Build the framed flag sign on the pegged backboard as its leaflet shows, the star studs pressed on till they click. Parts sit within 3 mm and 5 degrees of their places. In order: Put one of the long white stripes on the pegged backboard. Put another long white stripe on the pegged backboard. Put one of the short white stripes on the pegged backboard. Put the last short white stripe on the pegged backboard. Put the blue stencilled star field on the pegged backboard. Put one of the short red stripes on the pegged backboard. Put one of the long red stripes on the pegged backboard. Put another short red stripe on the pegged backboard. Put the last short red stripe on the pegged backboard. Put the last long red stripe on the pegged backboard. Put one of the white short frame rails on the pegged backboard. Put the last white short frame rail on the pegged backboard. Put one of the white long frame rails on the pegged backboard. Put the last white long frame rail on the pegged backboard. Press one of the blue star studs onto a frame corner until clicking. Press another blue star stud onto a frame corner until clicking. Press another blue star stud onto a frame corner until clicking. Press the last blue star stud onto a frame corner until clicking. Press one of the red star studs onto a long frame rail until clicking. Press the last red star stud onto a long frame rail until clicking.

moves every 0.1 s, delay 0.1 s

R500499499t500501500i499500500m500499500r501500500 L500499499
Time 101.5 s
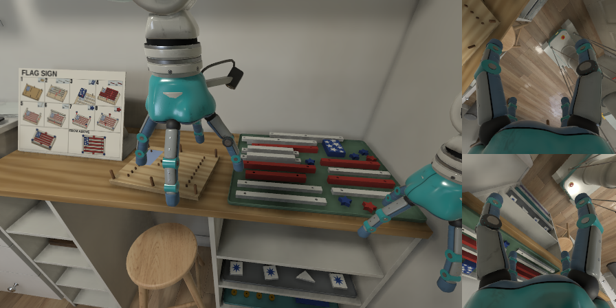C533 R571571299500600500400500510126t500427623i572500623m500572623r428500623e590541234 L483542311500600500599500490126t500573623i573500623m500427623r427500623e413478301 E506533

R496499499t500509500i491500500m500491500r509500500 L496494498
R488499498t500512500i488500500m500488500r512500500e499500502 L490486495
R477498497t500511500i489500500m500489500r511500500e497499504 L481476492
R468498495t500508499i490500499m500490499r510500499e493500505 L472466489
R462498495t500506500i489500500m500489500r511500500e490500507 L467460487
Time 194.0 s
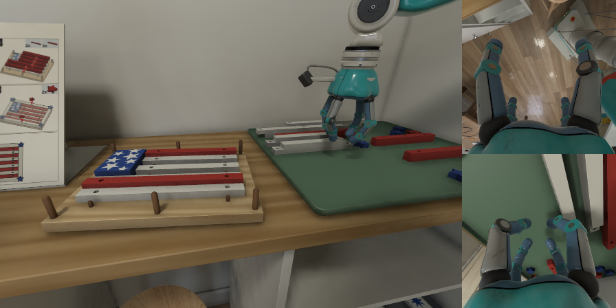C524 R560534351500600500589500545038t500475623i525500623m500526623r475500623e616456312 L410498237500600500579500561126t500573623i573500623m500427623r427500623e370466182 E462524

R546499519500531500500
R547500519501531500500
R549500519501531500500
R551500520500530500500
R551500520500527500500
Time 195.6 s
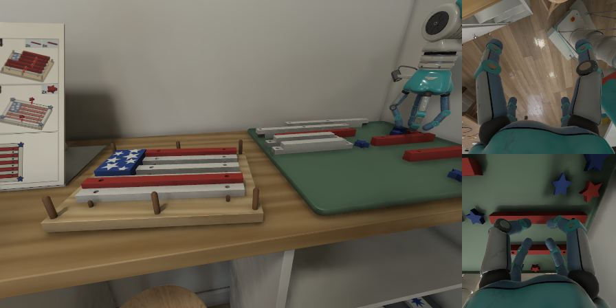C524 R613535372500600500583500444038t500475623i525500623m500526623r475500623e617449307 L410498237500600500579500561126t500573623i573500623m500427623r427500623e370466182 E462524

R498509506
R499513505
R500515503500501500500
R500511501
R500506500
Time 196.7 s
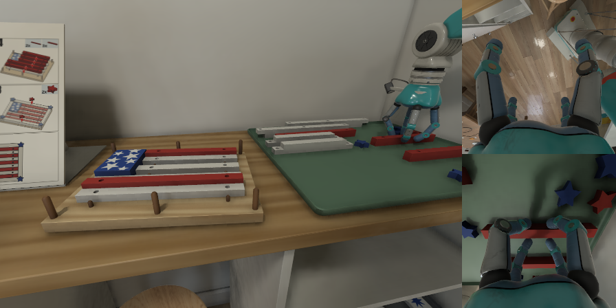C524 R612543375500600500582500443036t500475623i525500623m500525623r475500623e618456310 L410498237500600500579500561126t500573623i573500623m500427623r427500623e370466182 E462524

Rt500504500i495500500m500495500r505500500
Rt500504500i495500500m500495500r505500500
Ri499500500m500498500r503500500
Rt500512494i481500490m500482490r518500490
Rt500522486i467500477m500468477r532500477
Rt500523484i466500474m500466474r534500474
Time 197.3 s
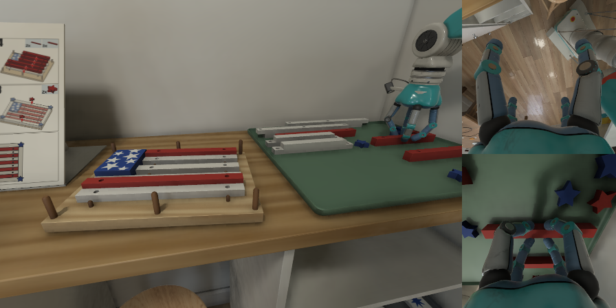C524 R612543375500600500582500443024t500481623i519500623m500519623r481500623e618456310 L410498237500600500579500561126t500573623i573500623m500427623r427500623e370466182 E462524

Rt500521487i469500478m500469478r531500478
Rt500521487i468500477m500468477r532500477
Rt500521486i467500475m500467475r533500475
Rt500522486i466500475m500466475
R500497500
R499490499500499500500
R496483498500497500500
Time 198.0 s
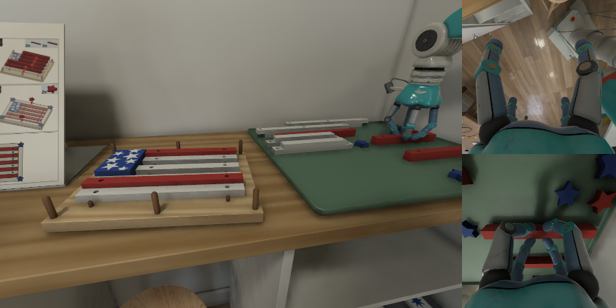C524 R612542375500600500582500443021t500483621i518500622m500518622r482500622e618456310 L410498237500600500579500561126t500573623i573500623m500427623r427500623e370466182 E462524

R483482494500492500500
R469484490500486500500
R457488487500480500500
R451491485500475500500
R450494484500471500500
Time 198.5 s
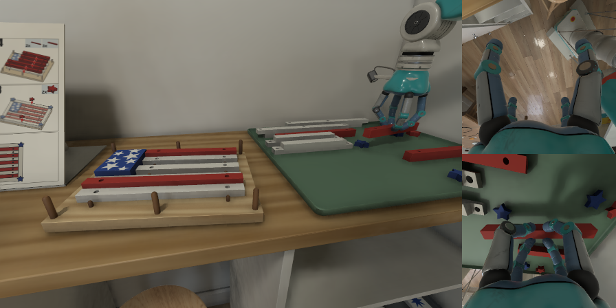C524 R597535370500600500594500466021t500483621i518500622m500517622r482500622e617449308 L410498237500600500579500561126t500573623i573500623m500427623r427500623e370466182 E462524

R451495484500470501500
R454496485499469501500
R456496486500469500500
R458496486500469500500
R459496486500469500500
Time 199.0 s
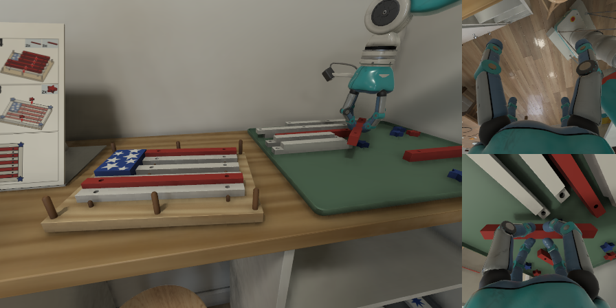C524 R571533362500600500597500523021t500483621i518500622m500517622r482500622e616453310 L410498237500600500579500561126t500573623i573500623m500427623r427500623e370466182 E462524

R460496487500470500500e493521514
R461497487500470500500e489520516
R461497487500469500500
R461496487500469500500
R462496488500469500500
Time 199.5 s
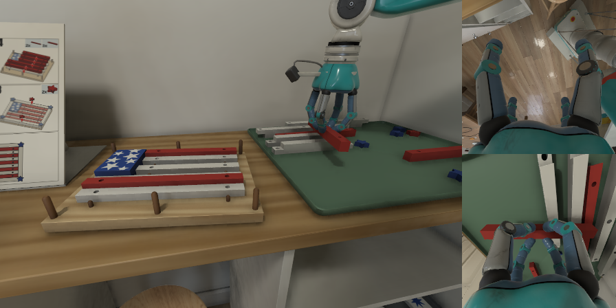C524 R547531355500600500563500577021t500483621i518500622m500517622r482500622e610467320 L410498237500600500579500561126t500573623i573500623m500427623r427500623e370466182 E462524

R462497488500469500500
R461497487500470500500
R461496487500470500500
R460496486500469500500
R460496486500469500500
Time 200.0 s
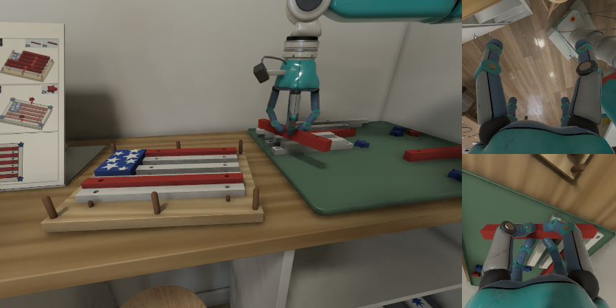C524 R528530349500600500516500599021t500483621i518500622m500517622r482500622e599476328 L410498237500600500579500561126t500573623i573500623m500427623r427500623e370466182 E462524

R458496486500469500500
R456496486500469500500
R454495485501469500500
R452495484501470500500
R451497484500472500500
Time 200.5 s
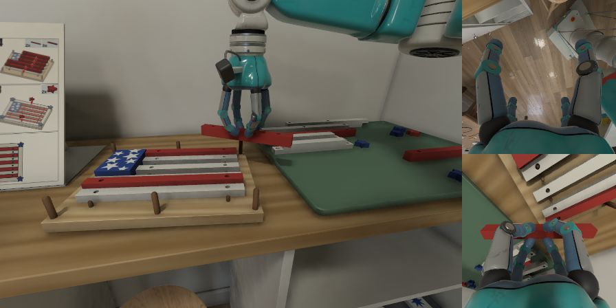C524 R503528342500600501457499590021t500483621i518500622m500517622r482500622e578484336 L410498237500600500579500561126t500573623i573500623m500427623r427500623e370466182 E462524

R452500484500475500500
R459504486501480500500
R469507489501485500500
R482508493500491500500t500521486i467501475r533501475
R493508497500496500500
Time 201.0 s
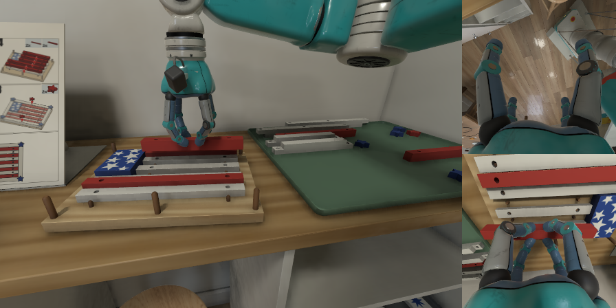C524 R482530335500600501426499567021t500483621i518500622m500517622r482500622e554487338 L410498237500600500579500561126t500573623i573500623m500427623r427500623e370466182 E462524

R499505499
R500501499500500501500t500521487i466501475m500466474r533501475
Ri466501475r534501475
Ri466501475r534501475
R501498500500500500500i466501475r534501475
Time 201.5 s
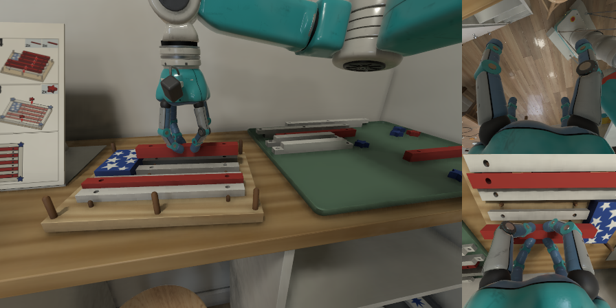C524 R481532334500600501425499566021t500483621i518500622m500517622r482500622e552489337 L410498237500600500579500561126t500573623i573500623m500427623r427500623e370466182 E462524

R501499500i466501475r533501475
R501499500499500500500i466501475r533501475
R501501500i466501475r533501475
R501503500i466501475r533501475
R501504500i466502475r533502475
R500504499i466502475r533502475
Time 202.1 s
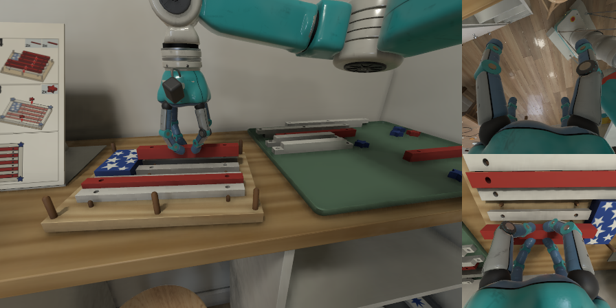C524 R481534335500600500425500566021t500483621i518500622m500517622r482500622e553489337 L410498237500600500579500561126t500573623i573500623m500427623r427500623e370466182 E462524

R500504499i466502475r533502475
R500504499i466502475r533502475
R500504499i466502475r533502475
R501504499i466502475r533502475
R501504500i466502475r533502475
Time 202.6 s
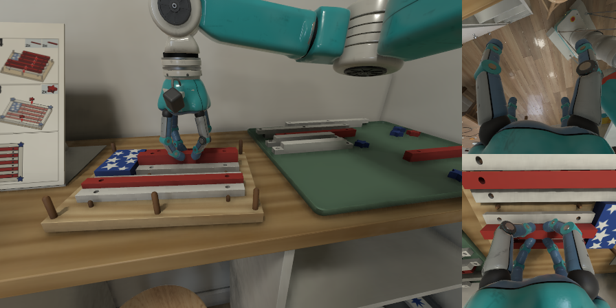C524 R481537335500600500425500566021t500483621i518500622m500517622r482500622e553491337 L410498237500600500579500561126t500573623i573500623m500427623r427500623e370466182 E462524

R501504500i466502475r533502475
R500502499i466502475r533502475
Ri466502475r533502475
Ri466502475r533502475
Ri466502475r533502475
Rt500516491i473502483m500473482r527502483
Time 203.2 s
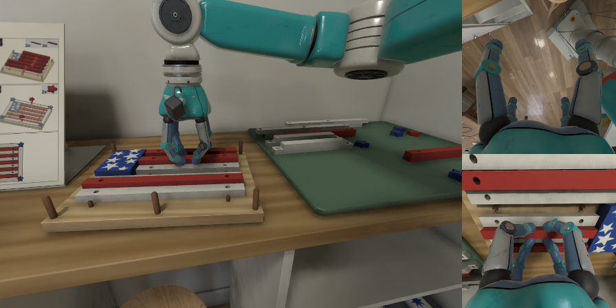C524 R481539335500600500425500566021t500483621i518500622m500517622r482500622e553492337 L410498237500600500579500561126t500573623i573500623m500427623r427500623e370466182 E462524

Rt500506497i490501495m500490495r510501495
Rt500499500i501500500m500501500r499500500
Rt500498500i502500500m500502500r498500500
Rt500497500i503500500m500503500r497500500
hold
Ri502500500m500502500r498500500
hold
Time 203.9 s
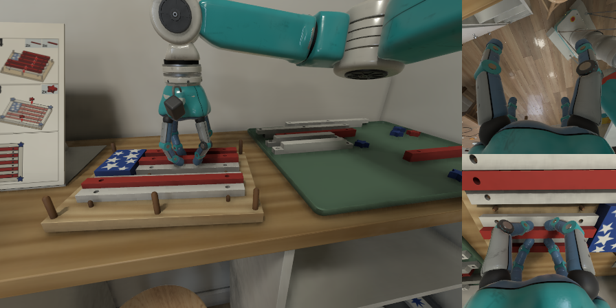C524 R481538335500600500425500566028t500479622i521500622m500521622r479500622e553492337 L410498237500600500579500561126t500573623i573500623m500427623r427500623e370466182 E462524

R501498500
R502491500500501500500
R505483500500503500500
R516482501500507500500i501500500m500501500r499500500e514490503
R531487503500513500500t500497500i503500500m500503500r497500500e530490503
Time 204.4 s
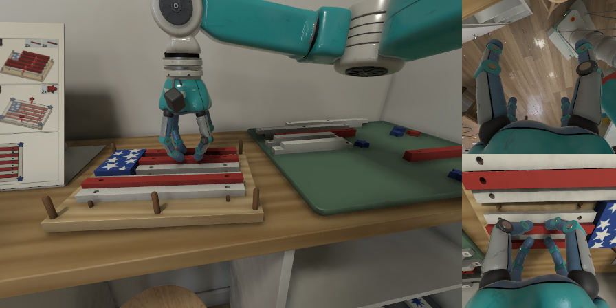C524 R482534335500600500427500568030t500479622i522500623m500522623r478500622e556489338 L410498237500600500579500561126t500573623i573500623m500427623r427500623e370466182 E462524

R544492504500520500500t500496501
R551496505500525500500
R553498506500528500500i502500501m500502501r498500501
R551500505500530500500
R548500505500531500500t500499500
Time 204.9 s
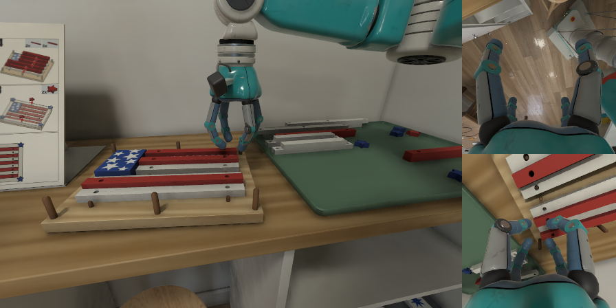C524 R504532337500600500457500590036t500475623i525500623m500525623r475500623e577486336 L410498237500600500579500561126t500573623i573500623m500427623r427500623e370466182 E462524

R546500505499531500500
R544500505499531500500
R542500505500531500500
R541499505500531499500
R541499504500531499500
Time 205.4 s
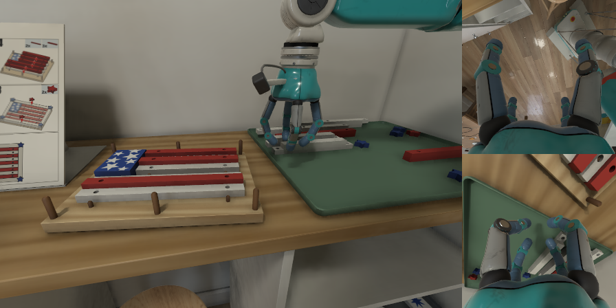C524 R529533340500600500515500599038t500474623i526500623m500526624r474500623e601478327 L410498237500600500579500561126t500573623i573500623m500427623r427500623e370466182 E462524

R540500504500531500500
R540500504500531501500
R540500505500531500500
R539499505500530500500
R539499505500530500500
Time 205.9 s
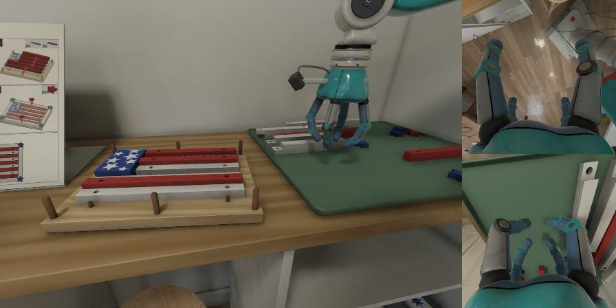C524 R553533343500600500572500569038t500474623i526500623m500526624r474500623e616455312 L410498237500600500579500561126t500573623i573500623m500427623r427500623e370466182 E462524

R541500504500531500500
R541500504500531500500
R542499505500531500500
R544500505500530500500
R545500505500530500500
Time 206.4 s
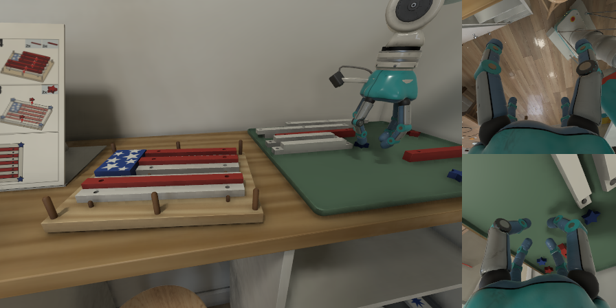C524 R573534345500600499597500523038t500474623i526500623m500526624r474500623e615439303 L410498237500600500579500561126t500573623i573500623m500427623r427500623e370466182 E462524

R548500505501531500500
R550500506501530500500
R552500506500528500500
R551500505500526500500
R544500504500521500500
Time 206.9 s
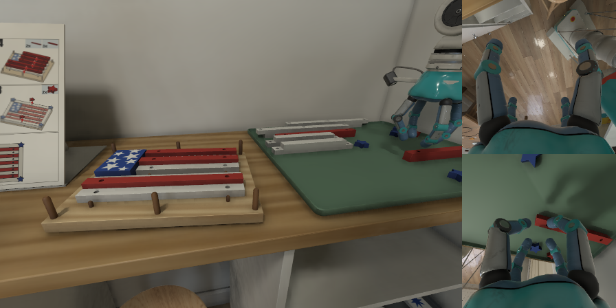C524 R599535348500600500594500466038t500474623i526500623m500526624r474500623e614431297 L410498237500600500579500561126t500573623i573500623m500427623r427500623e370466182 E462524

R536500503500515500500
R525500502500509500500
R515499502500505499500
hold
R502499499
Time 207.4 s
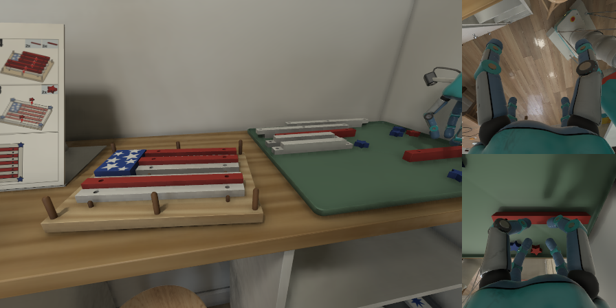C524 R616535350500600500582500443038t500474623i526500623m500526624r474500623e615432297 L410498237500600500579500561126t500573623i573500623m500427623r427500623e370466182 E462524

hold
hold
R499504503
R498509507
R499513506500500501500
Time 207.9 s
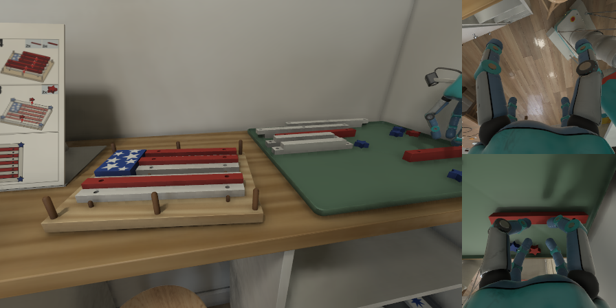C524 R617536350500600500582500443038t500474623i526500623m500526624r474500623e615433297 L410498237500600500579500561126t500573623i573500623m500427623r427500623e370466182 E462524

R500514503
R500511500
R501507500
hold
hold
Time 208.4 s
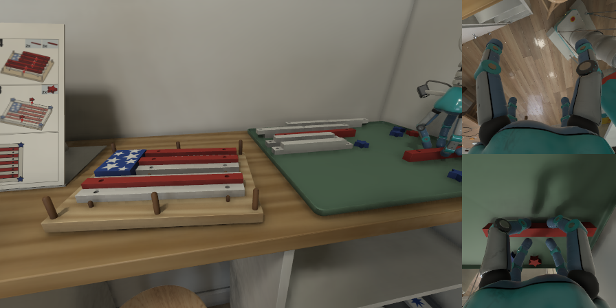C524 R616542352499600500582500443038t500474623i526500623m500526624r474500623e616438301 L410498237500600500579500561126t500573623i573500623m500427623r427500623e370466182 E462524

Rt500503501i495500500m500495500r505500500
Rt500509501i494500500m500494500
Rt500504501i494500500m500494500r506500500
Rt500506500i494500500m500494500r506500500
Rt500505497i493500497m500493497r507500497
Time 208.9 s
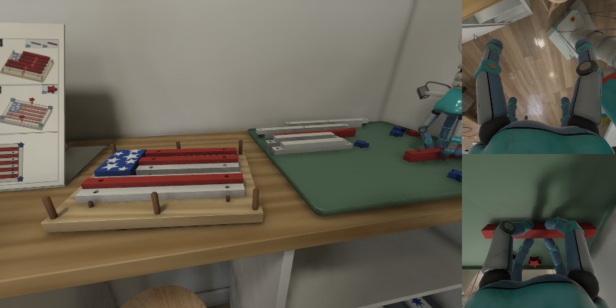C524 R616543352500600500582500443028t500480624i521500624m500521624r478500623e616438301 L410498237500600500579500561126t500573623i573500623m500427623r427500623e370466182 E462524

Rt500515493i481500490m500481490r519500490
Rt500521487i471500481m500471481r528500481
Rt500519489i474500484m500474484r526500484
Rt500519489i474500484m500474484
Rt500520488i473500482m500472482r527500483
